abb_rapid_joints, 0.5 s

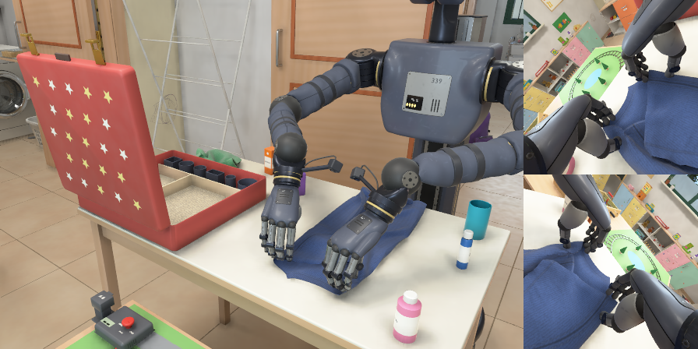R joints 72 18 -74 62 59 -55 18, 705 -56 26, 0 0 -100, 89 45 0, 31, tips 15 24 125, 21 70 126, 4 70 125, -13 71 122, -27 73 109. L joints 80 21 -90 62 69 -48 24, 716 87 27, 0 0 -100, -92 39 0, 31, tips 15 -24 124, 21 -70 126, 4 -70 125, -13 -71 121, -28 -73 109. Torso joints 581. Base. Camera 1358 400 533, -72 -58 -38, -63 78 0
T_ROB_R: MoveAbsJ [71.5,18.0,-73.9,62.2,59.0,-54.9,18.1], vmax, fine, tool0;
T_ROB_R: g_MoveTo 31.4;
T_ROB_R: Set_thumb [15.1,23.5,124.6];
T_ROB_R: Set_index [21.1,70.0,125.7];
T_ROB_R: Set_middle [4.2,69.9,125.3];
T_ROB_R: Set_ring [-12.9,70.8,121.5];
T_ROB_R: Set_little [-27.2,72.6,109.0];
T_ROB_L: MoveAbsJ [79.8,21.4,-90.0,61.8,68.7,-47.6,24.1], vmax, fine, tool0;
T_ROB_L: g_MoveTo 30.9;
T_ROB_L: Set_thumb [14.8,-23.9,124.3];
T_ROB_L: Set_index [21.1,-69.8,125.6];
T_ROB_L: Set_middle [4.0,-69.7,125.4];
T_ROB_L: Set_ring [-12.5,-70.6,121.5];
T_ROB_L: Set_little [-27.8,-72.7,109.2];
Set_torso [581.1];
Set_base [0.0,0.0,0.0];

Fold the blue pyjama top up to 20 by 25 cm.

T_ROB_R: MoveAbsJ [71.1,17.5,-74.0,61.4,58.8,-54.3,17.7], vmax, fine, tool0;
T_ROB_R: g_MoveTo 31.1;
T_ROB_R: Set_thumb [15.1,23.7,124.6];
T_ROB_R: Set_index [21.3,70.2,125.9];
T_ROB_R: Set_middle [4.2,69.7,125.2];
T_ROB_R: Set_ring [-12.2,70.5,122.0];
T_ROB_R: Set_little [-27.1,72.7,108.9];
T_ROB_L: MoveAbsJ [79.1,21.3,-90.0,61.4,68.3,-46.9,24.1], vmax, fine, tool0;
T_ROB_L: g_MoveTo 30.6;
T_ROB_L: Set_thumb [14.9,-24.1,124.3];
T_ROB_L: Set_index [21.1,-69.7,125.9];
T_ROB_L: Set_middle [4.1,-69.5,125.3];
T_ROB_L: Set_ring [-12.5,-70.9,121.4];
T_ROB_L: Set_little [-27.8,-72.9,109.2];
